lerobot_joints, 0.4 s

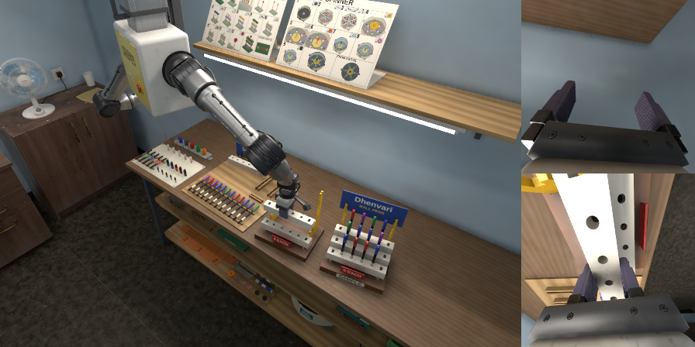R joints 26 70 -82 94 57 -41 -77, 287 -476 145, 0 0 -100, -91 -42 0, 36. L joints -42 17 19 133 12 -50 18, 271 409 305, 69 19 -70, -27 96 0, 94. Torso joints 656. Base. Camera -344 -1259 1171, 42 65 -63, 84 -55 -1
{"right_j1.pos": 25.6, "right_j2.pos": 70.1, "right_j3.pos": -81.7, "right_j4.pos": 93.8, "right_j5.pos": 56.9, "right_j6.pos": -41.2, "right_j7.pos": -77.2, "right_grip.pos": 38, "left_j1.pos": -41.7, "left_j2.pos": 16.8, "left_j3.pos": 19.0, "left_j4.pos": 132.9, "left_j5.pos": 12.2, "left_j6.pos": -50.1, "left_j7.pos": 17.9, "left_grip.pos": 100, "t1.pos": 655.5, "forward.pos": 0.0, "left.pos": 0.0, "turn_left.pos": 0.0}

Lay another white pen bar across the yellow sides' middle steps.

{"right_j1.pos": 25.5, "right_j2.pos": 67.0, "right_j3.pos": -81.9, "right_j4.pos": 87.9, "right_j5.pos": 58.7, "right_j6.pos": -39.4, "right_j7.pos": -80.6, "right_grip.pos": 28, "left_j1.pos": -41.7, "left_j2.pos": 16.8, "left_j3.pos": 18.9, "left_j4.pos": 132.9, "left_j5.pos": 12.1, "left_j6.pos": -50.1, "left_j7.pos": 17.8, "left_grip.pos": 100, "t1.pos": 655.6, "forward.pos": 0.0, "left.pos": 0.0, "turn_left.pos": 0.0}
